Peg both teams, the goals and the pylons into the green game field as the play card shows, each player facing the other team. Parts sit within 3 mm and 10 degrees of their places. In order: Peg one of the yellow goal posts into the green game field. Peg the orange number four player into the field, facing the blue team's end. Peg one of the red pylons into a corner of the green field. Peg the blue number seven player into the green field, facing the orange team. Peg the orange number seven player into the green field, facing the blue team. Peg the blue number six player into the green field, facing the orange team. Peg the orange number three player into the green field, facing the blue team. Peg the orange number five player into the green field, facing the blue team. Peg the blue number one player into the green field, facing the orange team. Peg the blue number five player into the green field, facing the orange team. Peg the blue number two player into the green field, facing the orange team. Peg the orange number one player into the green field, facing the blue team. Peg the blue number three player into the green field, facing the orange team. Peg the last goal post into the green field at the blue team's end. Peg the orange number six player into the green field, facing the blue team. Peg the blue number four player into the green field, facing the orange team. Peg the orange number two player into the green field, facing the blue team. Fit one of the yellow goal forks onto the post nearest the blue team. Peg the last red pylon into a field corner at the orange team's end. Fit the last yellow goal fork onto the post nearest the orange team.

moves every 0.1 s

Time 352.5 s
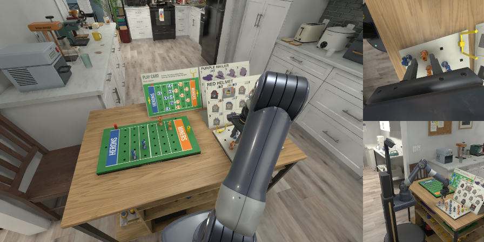C544 R573660374483598494468500595034e556549316 E486544

hold
hold
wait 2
R499499499
hold
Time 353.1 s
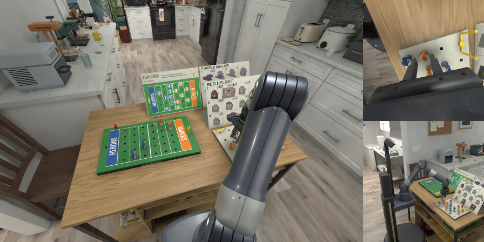C544 R573660374483598494468500595034e556549316 E486544

hold
hold
R500507500
R500516500
R500524500
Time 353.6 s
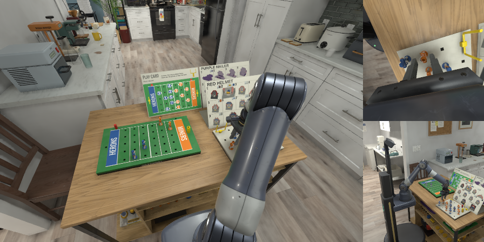C544 R573665374483598494468500595034e556551318 E486544

R500526499
R500521499
R500513500
hold
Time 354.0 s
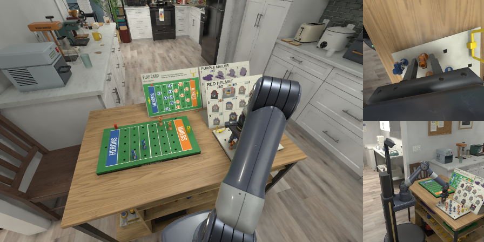C544 R573673374483598494468500595034e558555322 E486544

R500501499
hold
R500499499500500500466
hold
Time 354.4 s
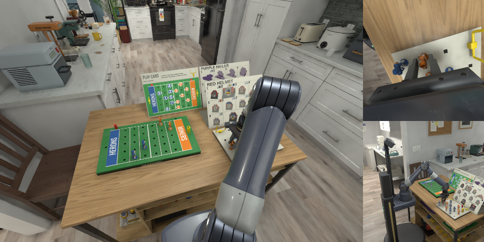C544 R573673374483598494468500595025e558555322 E486544

hold
hold
hold
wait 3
R499496500
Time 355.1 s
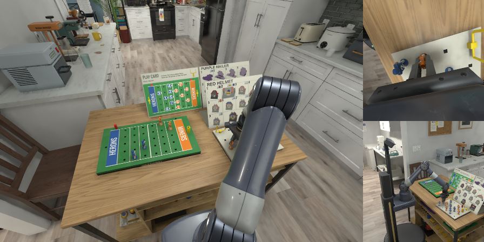C544 R573673374483598494468500595014e558555322 E486544

R499492500
R500485499
R498479500
R487476502500504499500
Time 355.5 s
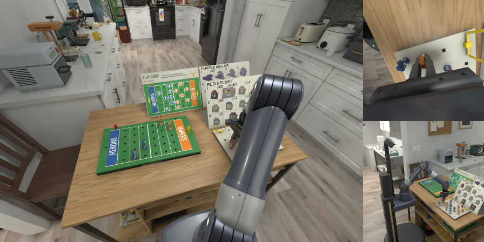C544 R572667374483598494468500595014e557552319 E486544

R474477506500509499500
R458484510500515499500
R447492514499519499500
R442498515499521498500
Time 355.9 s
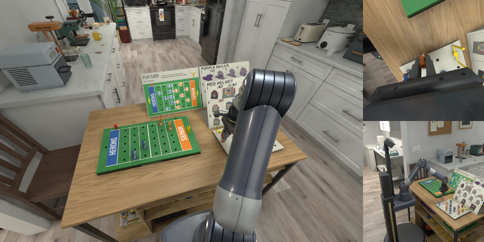C544 R556660378485599497487501599014e547548317 E486544

R440499515500523498500
R441499515501525499500
R442499515501526500500
R442500515501527500500
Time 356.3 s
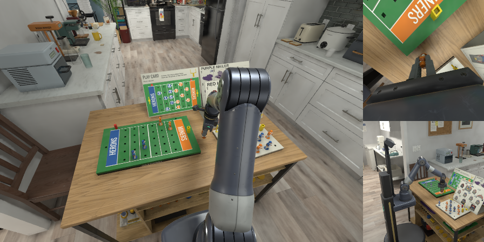C544 R531660385488599502524501597014e535547318 E486544

R443500515501528500500
R442499515501529500500
R442499515501528501500
R442499516501527501500
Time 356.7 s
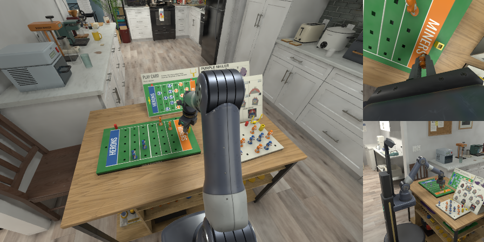C544 R506660392491599508561499579014e523550321 E486544

R442499516502527502500
R442499515502526502500
R442499514502525502500
R442499515502523502500
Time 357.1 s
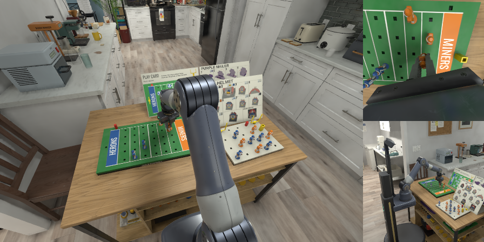C544 R480660399494599513586498550014e510556324 E486544

R444500514502520502500
R454504512501516502500
R463508509501512502500
R480510505501507502500
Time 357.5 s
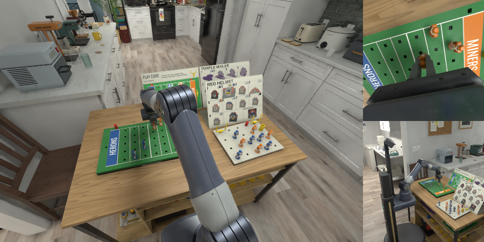C544 R460662404496599516596499527014e498565328 E486544

R493509501501503501500
R500505500
hold
hold
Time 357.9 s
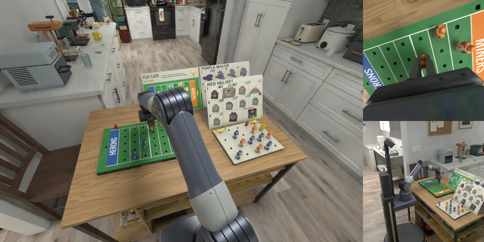C544 R457665405496598517597500525014e497567329 E486544

hold
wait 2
R503498499
hold
hold
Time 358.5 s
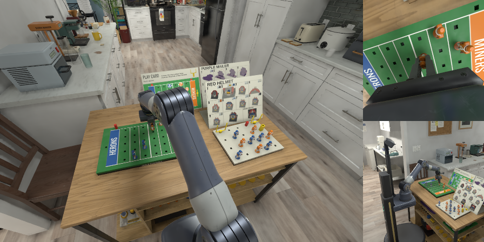C544 R458665404496598517597500525014e497567329 E486544

hold
R501504499
R501508499
R501509499
R501507499
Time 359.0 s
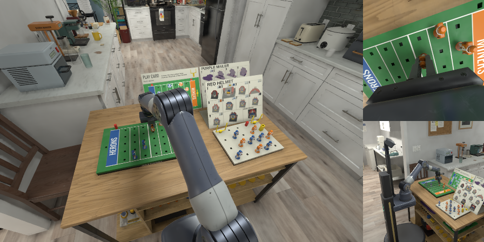C544 R458668404496598517597500525014e497568329 E486544

R501506499
R501507500
R501506500
R501505499
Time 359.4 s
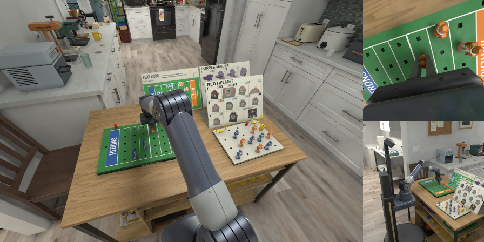C544 R458671404496598517597500525014e496570330 E486544

hold
R501500499501500500500
hold
hold
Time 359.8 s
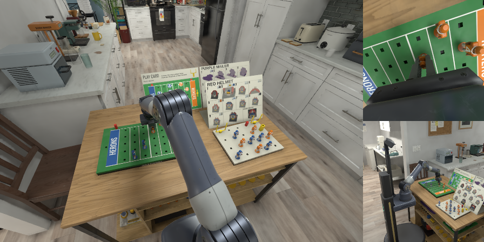C544 R458671404496598518597500525014e496569330 E486544

R501500500500500500515
hold
hold
hold
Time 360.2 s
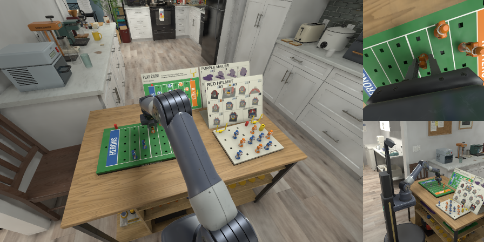C544 R458672405496598518597500525029e496570330 E486544

hold
hold
R500493499
R501485499
R501472499
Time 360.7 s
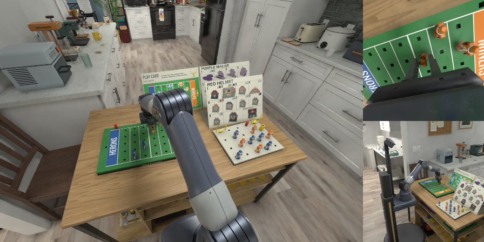C544 R458668404496598518597500525029e497568329 E486544

R504464499
R520467498
R540478497500500500515
R555489497
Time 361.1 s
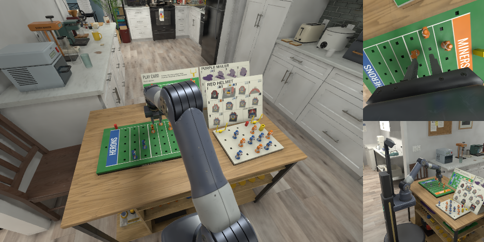C544 R469656404496598518597500525037e503560325 E486544

R564496496500499500500
R566499495
R566499495
R566499496500499500500
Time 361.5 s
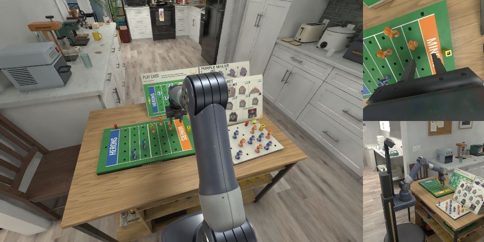C544 R497655402495598518597500526044e517552322 E486544

R565500496
R565500496
R565499496500499499500
R567499495
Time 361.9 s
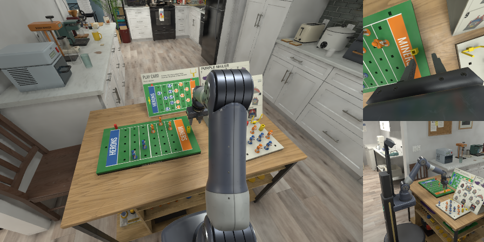C544 R526655401495598518596500528044e529549321 E486544

R567499495
R565500496499499499500
R565500496
R565499496500499500500
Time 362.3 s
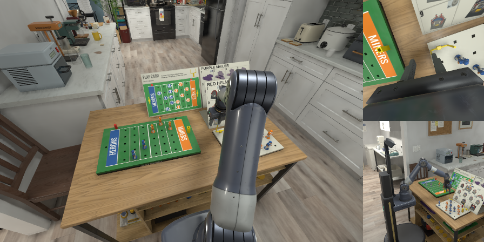C544 R554655400495598517596500529044e542549320 E486544

R567499495
R566500496500499499500
R565499496500499499500
R565499496500499499500
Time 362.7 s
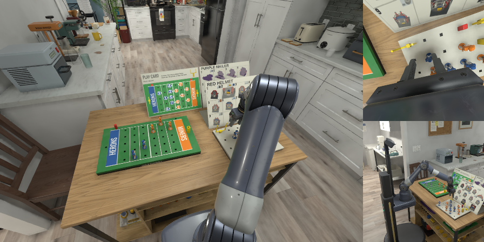C544 R582655398494598517595501531044e555553321 E486544

R564499496
R565500496
R565500495500499499500
R565500495
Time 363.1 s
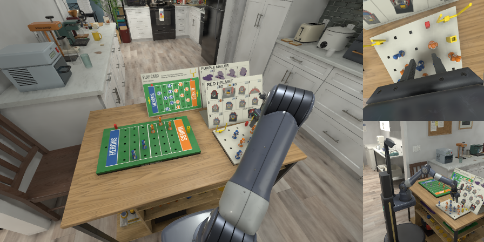C544 R610656397494598516595500532044e569561322 E486544

R562500496
R554503497
R544507497
R527509498500499500500
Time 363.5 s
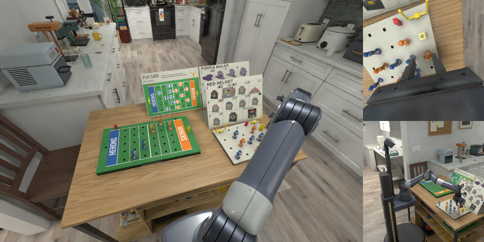C544 R632658395494598516595500532044e582573323 E486544

R512508499
R503505499
hold
hold
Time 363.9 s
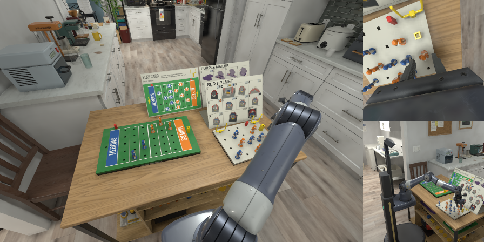C544 R634660395494598516594501533044e585576324 E486544

hold
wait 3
R498499499
hold
hold
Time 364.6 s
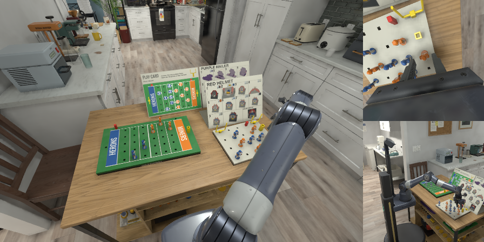C544 R633660395494598516595500533044e584576324 E486544

hold
R499506499
R499514499
R499521499
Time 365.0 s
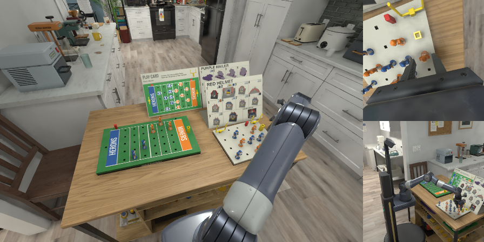C544 R633663395494598516595501533044e585577325 E486544

R500523499
R500519499
R500512499
R500504499
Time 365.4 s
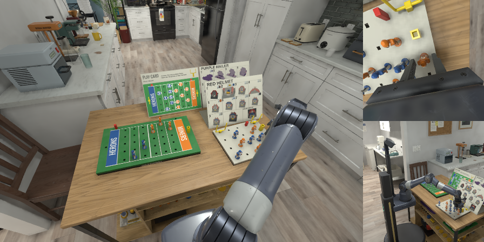C544 R633672395494598516595501533044e586580326 E486544

hold
R499499499
R499499499500500499460
R499499500500500499460
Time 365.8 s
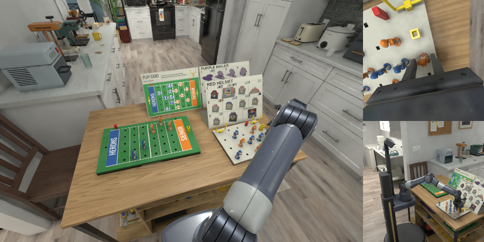C544 R633672395494599516595500533038e586580326 E486544

R499499500500500500462
hold
hold
hold
R499496499
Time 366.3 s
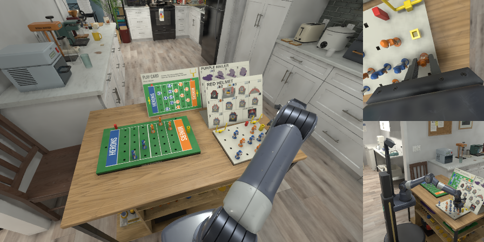C544 R633672395494599516595500533029e586581326 E486544

R499491499
R499484499
R499477499
R498470499500502500500
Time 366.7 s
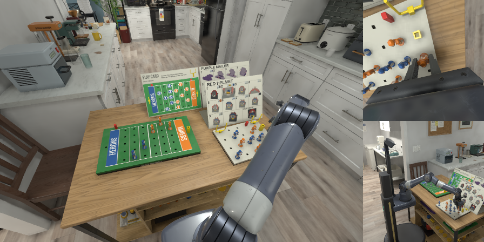C544 R633664395494599516595500532029e585578325 E486544

R493464498500504500500
R477463498499508500500
R461468496499511501500
R448477496498514501500
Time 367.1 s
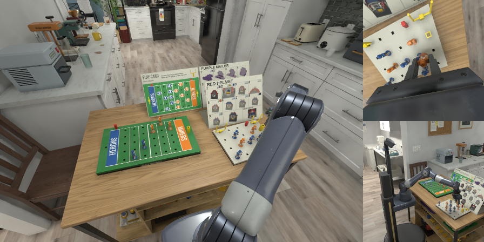C544 R622650394496599516598501519029e577566321 E486544

R443486495498516501500
R440494495498518501500
R439497495498519500500
R438499495498519500500
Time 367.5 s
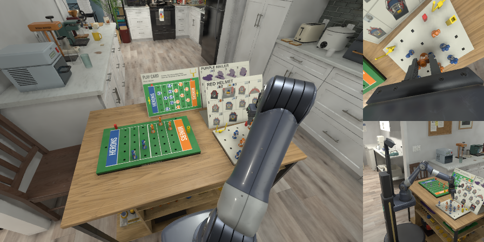C544 R599648393500599514600501495029e562552317 E486544

R440499495499520501500
R440500495499521501500
R440500495499522501500
R440499495499522500500
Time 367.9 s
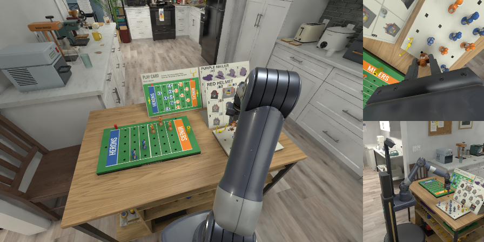C544 R573648391504599511594500465029e549546314 E486544

R439499494499522500500
R439500495500522500500
R439500495500523500500
R439499495500522500500
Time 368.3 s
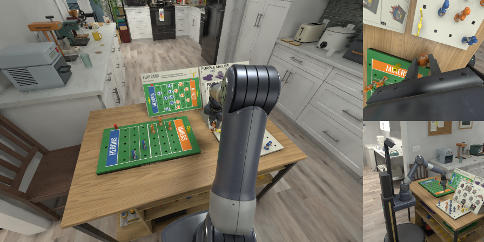C544 R543647388509599508574499433029e536543312 E486544

R440499495501521500500
R441500495501521500500
R440501495501520500500
R441503495501519500500
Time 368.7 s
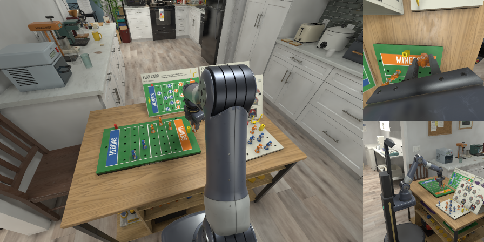C544 R517648386513599507551499414029e525543312 E486544

R441507495501518500500
R445514496501516500500
R451522496501514499500
R466527497501511500500
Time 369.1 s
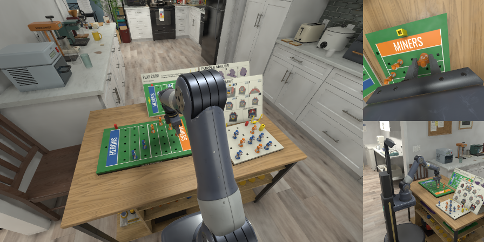C544 R495655384517599505531499405029e513548316 E486544

R481527498501508500500
R493521499
R499513500500502501500
R501506499
